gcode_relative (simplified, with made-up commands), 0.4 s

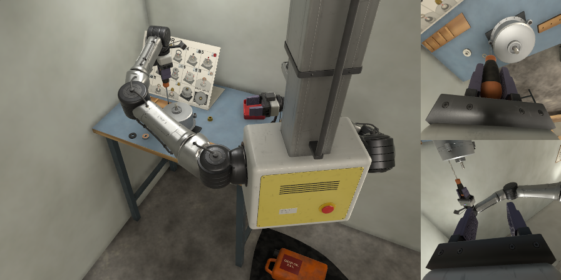R 452 63 1008, -3 100 0, -100 -3 0, 56. L 632 399 1073, 0 0 -100, -94 -35 0, 29. Base. Camera -668 272 1922, 72 -3 -69, -8 -100 -4

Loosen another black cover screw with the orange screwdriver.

T2 G91 G1 X-2.5 Y1.0 Z0.3 A0.1 B-0.2 C-51.7 S23.0
